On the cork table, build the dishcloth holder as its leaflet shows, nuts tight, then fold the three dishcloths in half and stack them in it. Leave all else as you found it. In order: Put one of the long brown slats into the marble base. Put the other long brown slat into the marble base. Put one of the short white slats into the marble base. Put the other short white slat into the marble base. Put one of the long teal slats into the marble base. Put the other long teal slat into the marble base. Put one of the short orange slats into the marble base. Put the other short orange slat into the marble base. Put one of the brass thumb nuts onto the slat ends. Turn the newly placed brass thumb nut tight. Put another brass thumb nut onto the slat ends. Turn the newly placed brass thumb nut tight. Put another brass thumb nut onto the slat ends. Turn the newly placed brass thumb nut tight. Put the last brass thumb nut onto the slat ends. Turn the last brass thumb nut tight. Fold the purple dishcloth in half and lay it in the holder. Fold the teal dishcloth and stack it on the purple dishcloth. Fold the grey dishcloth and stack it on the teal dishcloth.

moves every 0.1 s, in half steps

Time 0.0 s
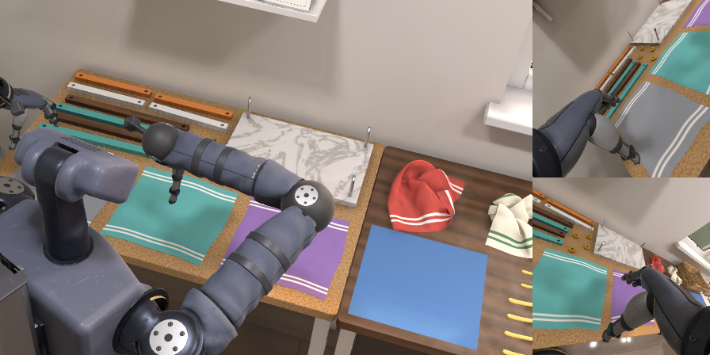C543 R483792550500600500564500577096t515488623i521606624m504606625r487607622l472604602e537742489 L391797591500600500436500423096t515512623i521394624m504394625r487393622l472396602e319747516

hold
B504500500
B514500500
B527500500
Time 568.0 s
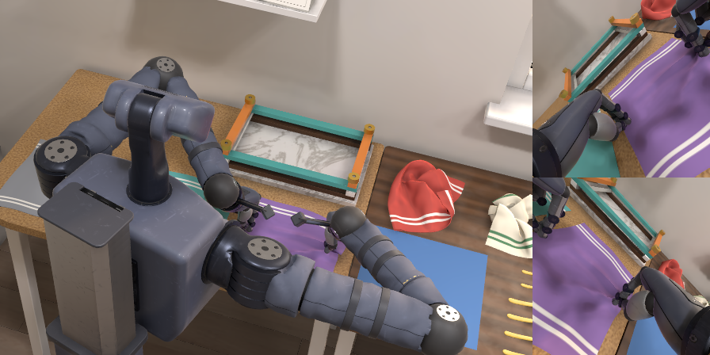C543 R563832545500600500511500599000t513550618i522541622m507555622r490543556l478542551e596774449 L514832559500600500455500411000t514454622i525453625m506446625r490458555l478458551e463762603

Lt502509502i503490503m500495502r499500501
Lt501527505i503472504m500481504r500506513l502504505
Lt500538504i500454501m500468504r498495548l504507527
Lt500545500i498455497m498459500r497456565l500488552
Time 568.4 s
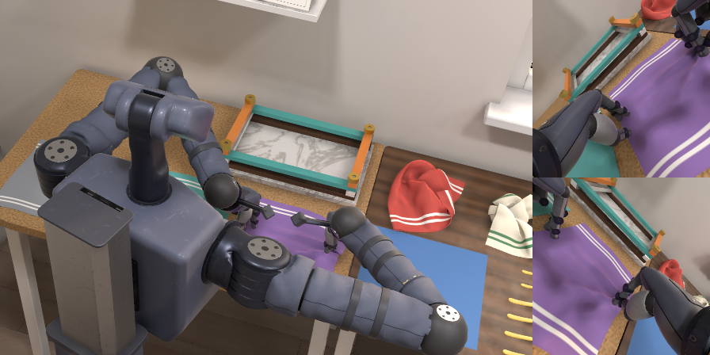C543 R563832545500600500511500599000t513550618i522541622m507555622r490543556l478542551e596774449 L514832559500600500455500411035t515477626i528427630m506428630r491465571l481463557e463762603

Lt501534496i496472496m498465496r494436553l492450552
Lt501519497i496485496r498444522l490431526
Lt500511497i497490497r501473501l493447501
Lt499505499m500497499r502486497l499481495
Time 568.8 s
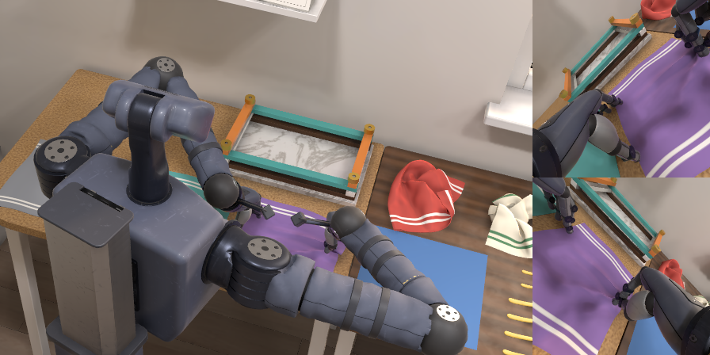C543 R563832545500600500511500599000t513550618i522541622m507555622r490543556l478542551e596774449 L514832559500600500455500411096t516510623i523399626m504394626r487402623l472403606e463762603

Li499495498r501491498l500493496
hold
Lt500489502i499505501m500506500r500506500l500501501
L500498500t500487502i499513501m500513500r500512500l500507504
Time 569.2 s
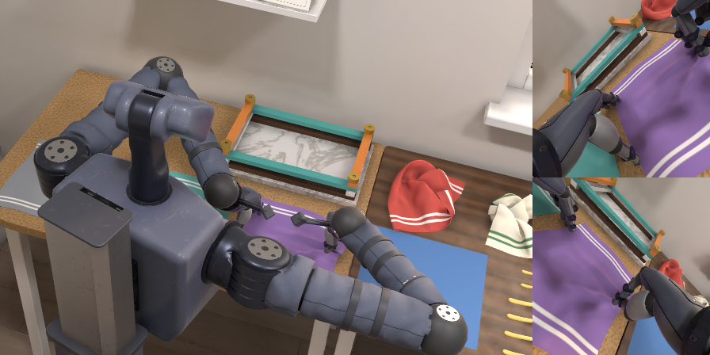C543 R563832545500600500511500599000t513550618i522541622m507555622r490543556l478542551e596774449 L514832559500600500455500411096t515511623i522395624m504394626r488395622l472397603e463762603

L503498500t500487501i499516501r500512500
L504500501500502500500t500488500i500513500m500511500r500512500l501508503
L504500501t500495500i500505500m500510500r500505500l501508503
L506500502500502500500t500495500i500503500m500505500r500505500l500502501
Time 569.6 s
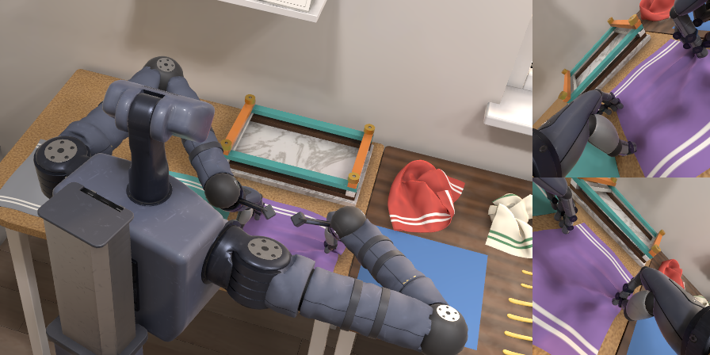C543 R563832545500600500511500599000t513550618i522541622m507555622r490543556l478542551e596774449 L515832560500600500454500411070t515495624i521412625m504409626r488410622l473407608e463762603

L507500501500502500500m500504500r500503500l500504501
L508500499500502500500t500492500i500504500m500499500
L508500499500502500500t499500500i500501500m500500499l500503501
L506502499500502500500t500492500i500505500m500503499
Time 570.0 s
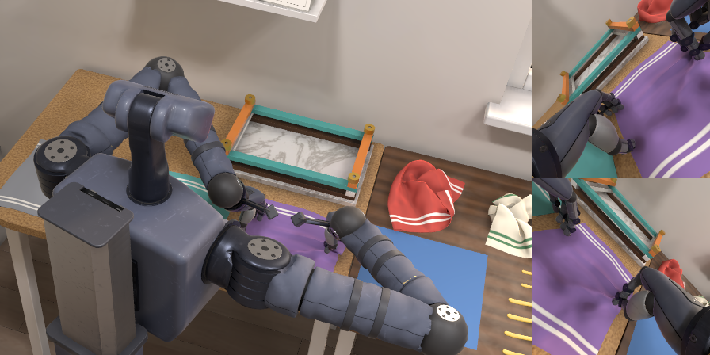C543 R563832545500600500511500599000t513550618i522541622m507555622r490543556l478542551e596774449 L517832560500600500452500412062t515491625i521415625m504412626r488413622l473411609e464762603

L504504501t500502500i500499500m500502500
L502506501
L500508500
L500508500
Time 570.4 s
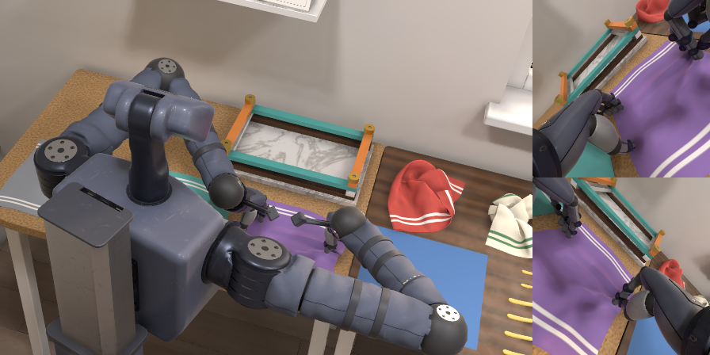C543 R563832545500600500511500599000t513550618i522541622m507555622r490543556l478542551e596774449 L517833560500600500452500412063t515492625i521414625m504414625r488413622l472411609e464763603

L499506502
hold
L498502499
hold
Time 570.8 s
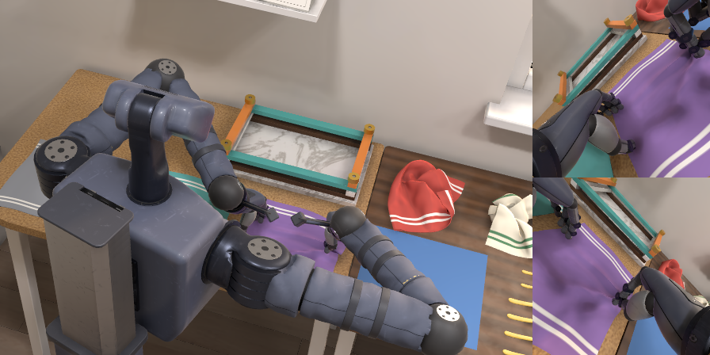C543 R563832545500600500511500599000t513550618i522541622m507555622r490543556l478542551e596774449 L517834560500600500452500412063t515492625i521414625m504414625r488413622l472411609e464764603

hold
hold
L500502500
L500504500
L500506500
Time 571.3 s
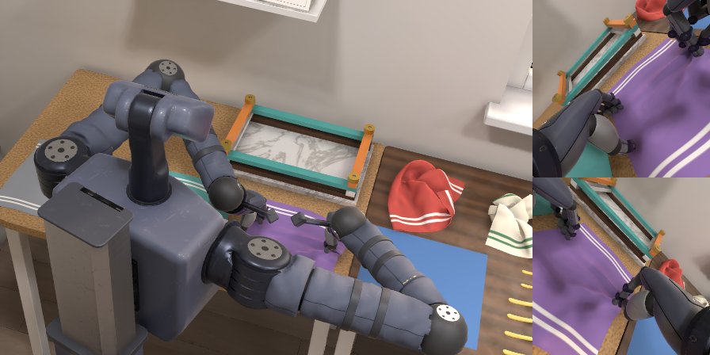C543 R563832545500600500511500599000t513550618i522541622m507555622r490543556l478542551e596774449 L517835560500600500452500412063t515492625i521414625m504414625r488413622l472411609e464764603

L500508500
L500508500
L500508500
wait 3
Lm501499501
hold
Lm501498501
hold
hold
Lt500495500i500505500m500504501r500505500l500505500
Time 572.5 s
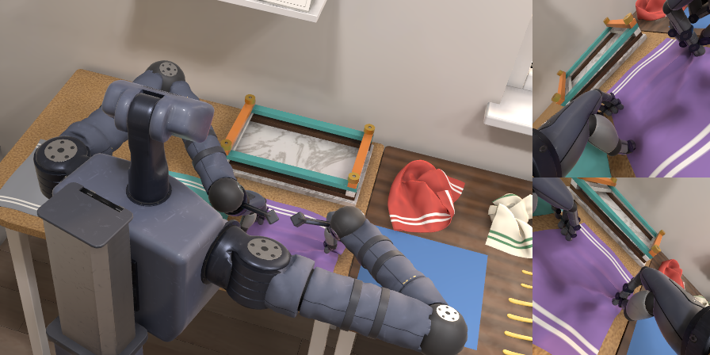C543 R563832545500600500511500599000t513550618i522541622m507555622r490543556l478542551e596774449 L517835560500600500452500412064t515493624i521414625m504414625r488413622l472411609e464765603

Lm500505500
Rt506522486 Li500505500r500505500
L498506499i500505500m500505500r500505500l500504500
Li500505500m501500500r500505500l500504500
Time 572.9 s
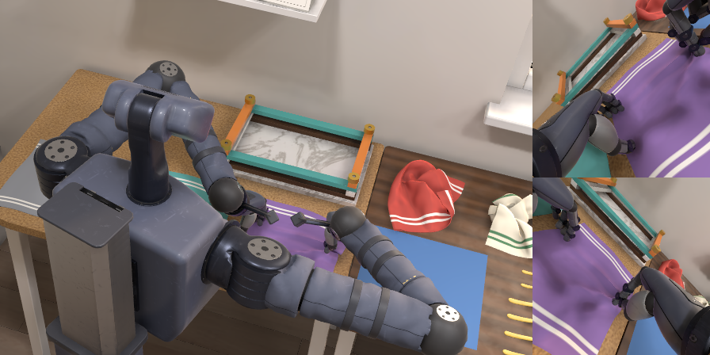C543 R563832545500600500511500599000t513550618i522541622m507555622r490543556l478542551e596774449 L518835560500600500452501412060t515492624i521419625m504415625r488419622l472417609e464765603

Lt500495500i500505500r500505500l500504500
Li500505500r500505500l500504500
Lt500495500r500505500l500504500
L498508499r500505500l500504500
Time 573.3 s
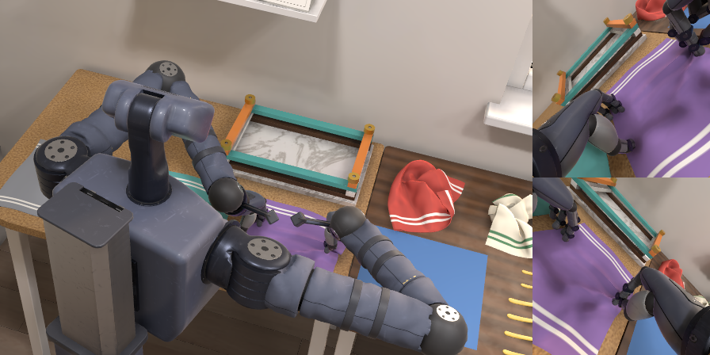C543 R563831545500600500511500599000t513550618i522541622m507555622r490543556l478542551e596774449 L518835560500600500452501412057t515491624i521421626m504415625r488425622l472423609e464765603

Lt500495500i500501500r500505500l500504500
Lr500505500l500505500
Lt501494500r500505500l500505500
Li500501500r500505500l500505500
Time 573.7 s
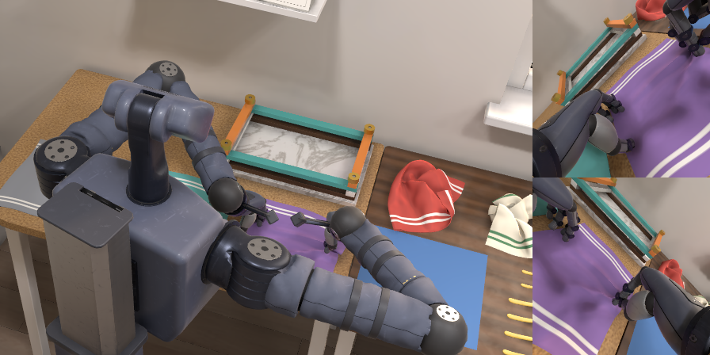C543 R563831545500600500511500599000t513550618i522541622m507555622r490543556l478542551e596774449 L517835560501600500452501412057t514490624i521420626m504414625r488431622l472428609e464765603

L499506502r500505500l500505500
Lt500494500i500501500r500505500l500505500
Lt500494500r500505500l500506500
L500508500t500494500r500505500l501506500
